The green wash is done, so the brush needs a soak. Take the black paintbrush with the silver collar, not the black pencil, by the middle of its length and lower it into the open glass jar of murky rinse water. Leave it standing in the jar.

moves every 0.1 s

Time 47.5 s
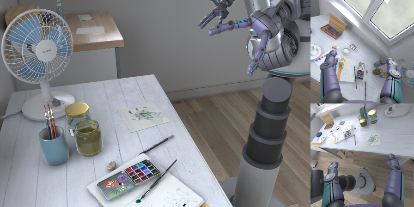C532 R555590529445559441445528579083t500450596i508549597m492549597e632554566 L533551368421549464442457569083t500550596i508451597m492451597e555525438

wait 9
L499501500
L491506503499500499500t500496500i500504500m500504500
L482513506498500497500t500493500i500507500m500507500
L474521509497500496500t500490497i500510497m500510497
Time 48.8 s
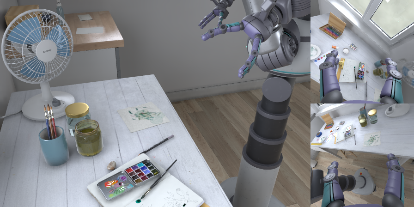C532 R555590529445559441445528579083t500450596i508549597m492549597e632554566 L529554370422550463441459570081t500547596i508454597m492454597e552526440

L468527512497501495500t500489493i500511493m500511493e476517515
L465533515496501493500t500490492i500511491m500511491
L465539518495501492500t500491491i500510490m500510490
L469543521496501492500t500491493i500510493m500510493e476529524
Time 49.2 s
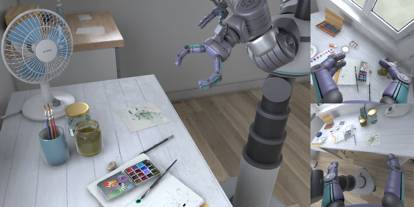C532 R555590529445559441445528579083t500450596i508549597m492549597e632554566 L514568376426555461439470573053t500533589i508469589m492469589e542535448

L473546523496501491500t500490495i500510496m500510496e478533525
L477548523495501491500t500492498i500510499m500510499e483535526
L482549524495502491500t500492499i500510499m500510499e487538526
L488550525495502491500t500491500i500511500m500511500e492539526
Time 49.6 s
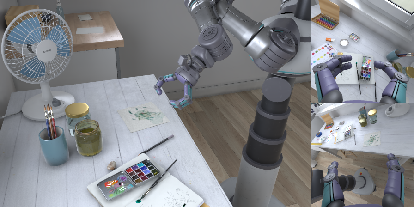C532 R555590529445559441445528579083t500450596i508549597m492549597e632554566 L504590387434562458437484576032t500523584i508480585m492480585e534551459

L492551524496502490500t500490500i500505500m500505500e495542525
L496552523496502490500i500505500m500505500e500541525
L499553523496502490500t500497500i500501500m500501500e505541523
L503553522496502490500t500501498i500506498m500506498
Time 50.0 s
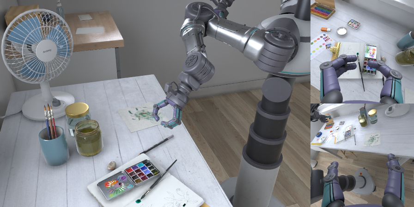C532 R555590529445559441445528579083t500450596i508549597m492549597e632554566 L502614398442568455438499578016t500514584i508487585m492487585e534570470

L506553519496503490500t500503500i500501500m500501500
L508552516496503489500t500499500i500501500m500501500
L509549513496503489500t500497500i500502500m500502500
L508541509497503491500t500490495i500508496m500508496
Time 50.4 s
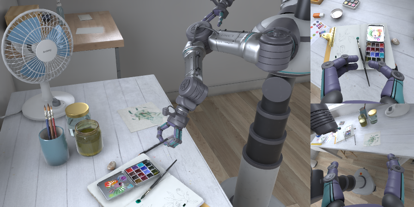C532 R555590529445559441445528579083t500450596i508549597m492549597e632554566 L506637405452573452442514580015t500515584i508489585m492489585e539586476

L506532505498502493500t500497500i500500501m500500501
L504522502499501495500t500500501i500498501m500498501
L503514500499501496500
hold
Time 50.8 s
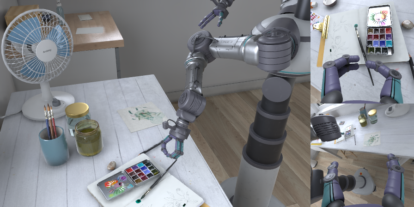C532 R555590529445559441445528579083t500450596i508549597m492549597e632554566 L508648406457576451446521581010t500511584i508490585m492490585e540593476

L500501500
hold
hold
L498508497
L495517495
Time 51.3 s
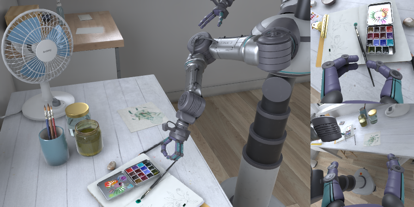C532 R555590529445559441445528579083t500450596i508549597m492549597e632554566 L508650406457576451446522581012t500512584i508489585m492489585e540594475

L494522494
L494524494
L496521495500501500500
L497517496
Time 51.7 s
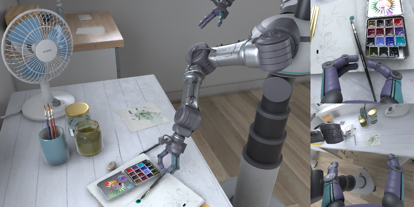C532 R555590529445559441445528579083t500450596i508549597m492549597e632554566 L505660403457576452446521582012t500512584i508489585m492489585e539601471

L498512497
L499508498
hold
Lt500501502
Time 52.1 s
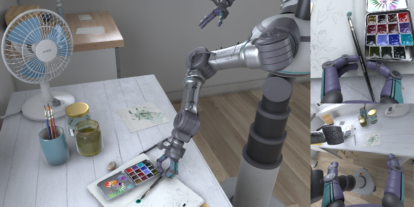C532 R555590529445559441445528579083t500450596i508549597m492549597e632554566 L505663403456576452446521582011t500511582i508489585m492489585e539604469

hold
hold
Lt500497502i500504500m500504500
Lt500496502i500505500m500505500
Li500505500m500505500
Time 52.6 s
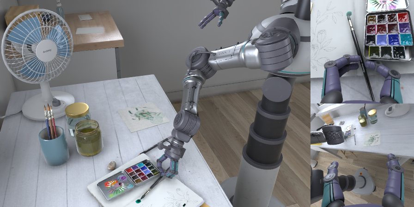C532 R555590530445559441445528579083t500450596i508549597m492549597e632554566 L505662403456576452446521582006t500509583i508492585m492490585e539604469

Lt500496501i500505500m500500499
L500504499t500496501i500505500
Li500505500
Lt500497501
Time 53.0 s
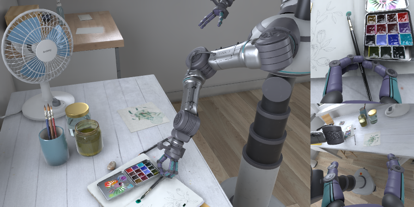C532 R555590530445559441445528579083t500450596i508549597m492549597e632554566 L504663403456576452446521582001t500505584i508497585m492489585e539604469

Li500500499
Lt500499499i500501498m500502499
Lt500499498i500502498m500503499
L501501499
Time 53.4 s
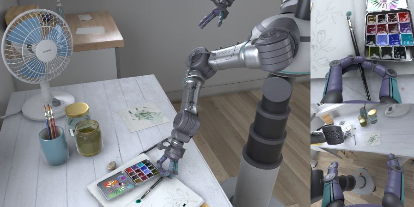C532 R555590529445559441445528579083t500450596i508549597m492549597e631554566 L504663403457576452446521582000t500504582i508498584m492490584e539604469

L501496499t500498499i500503499m500503499
L501490500m500503499
L500485500
L500483500t500499500i500501500m500501500
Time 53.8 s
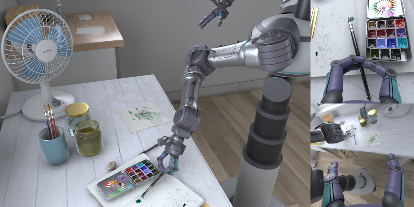C532 R555590529445559441445528579083t500450596i508549597m492549597e632554566 L505658403457576452447521582000t500504583i508499584m492491584e538601470

L500483500
L500488500m500502500
L500495500
hold
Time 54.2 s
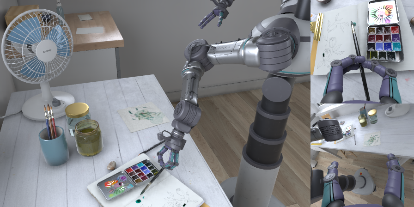C532 R555590529445559441445528579083t500450596i508549597m492549597e632554566 L505654403457576452447521582000t500505583i508499584m492491585e538597471

hold
L498494501504497503500m500502499
L496487502508493506500
L493481503511489509500
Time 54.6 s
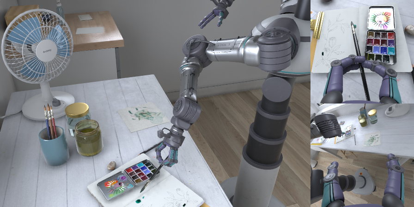C532 R555590529445559441445528579083t500450596i508549597m492549597e632554566 L503650403456577455440511579000t500505583i508499584m492491585e536594471

L490477505514487511500
L486473507517485511500e488461491
L482471509519483512500
L478470511520483512500
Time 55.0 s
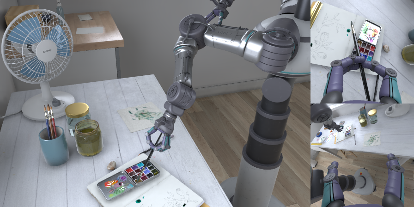C532 R555590529445559441445528579083t500450596i508549597m492549597e632554566 L497640406452580464425484564000t500505583i508499584m492491585e531576467

L476471513521483511500
L474472513521482510500
L472472514521482509500
L471474515521482508500
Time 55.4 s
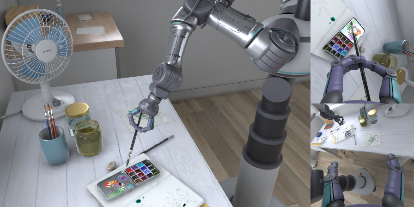C532 R555590529445559441445528579083t500450596i508549597m492549597e632554566 L484626414448582478416453527000t500505583i508499584m492491585e531554456

L470476516521481507500
L468478517522481506500
L466479517522482507500e506486419
L465479517521482506500e501506437
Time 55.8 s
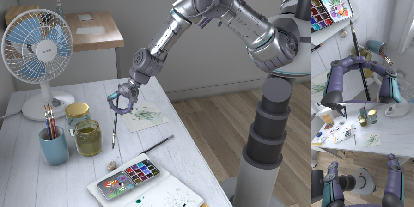C532 R555590529445559441445528579083t500450596i508549597m492549597e632554566 L470616422444582490419443486000t500505583i508499584m492491585e533541427

L467483518522482504500
L467487517523482503500
L468489516523482502500
L469492516522482501500
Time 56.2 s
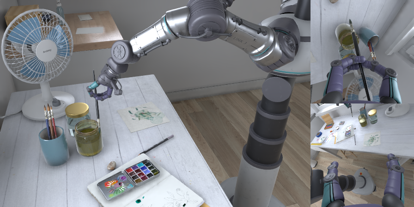C532 R555590529445559441445528579083t500450596i508549597m492549597e632554566 L455610430442581503431453445000t500505583i508499584m492491585e530550416

L471496515520484500500
L476498512517487500500
L482499509514490500500
L488500506509493500500
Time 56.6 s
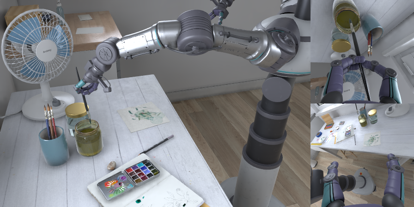C532 R555590529445559441445528579083t500450596i508549597m492549597e631554566 L446610435442580512443470424000t500505583i508499584m492491585e524561419

L493501504506495500500
hold
hold
hold
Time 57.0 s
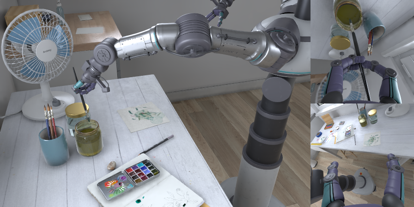C532 R555590529445559441445528579083t500450596i508549597m492549597e631554566 L445610436441580513445473421000t500505583i508499584m492491585e523563420

L500509501
L499519502
L500527502
L500531502
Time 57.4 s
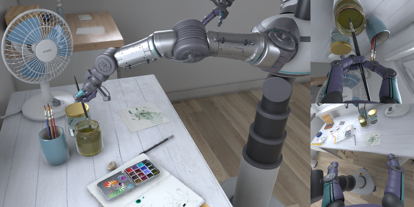C532 R555590529445559441445528579083t500450596i508549597m492549597e631554566 L444619437441580513445472421000t500505583i508499584m492491585e522567421

L500533501
L500533501
L500529500
L500523500
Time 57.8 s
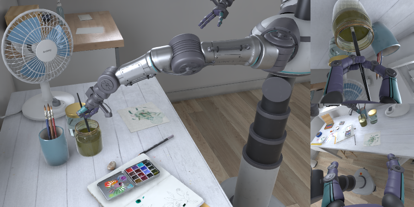C532 R555590529445559441445528579083t500450596i508549597m492549597e631554566 L444633437441580513445473421000t500505583i508499584m492491585e520576423

L500516500
L501510500
hold
L500501501
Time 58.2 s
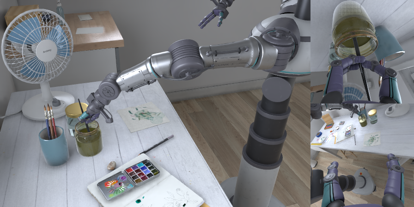C532 R555590529445559441445528579083t500450596i508549597m492549597e631554566 L444637437441580513445473421000t500505583i508499584m492491585e520580424

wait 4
L500499499
hold
L500499500
hold
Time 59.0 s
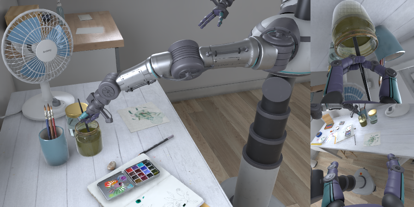C532 R555590529445559441445528579083t500450596i508549597m492549597e631554566 L444637437441580513445473421000t500505583i508499584m492491585e520581424

hold
L501499500
L501498500t500499500i500501500m500501500
L502498499t500501500i500499500m500499500
L503498499
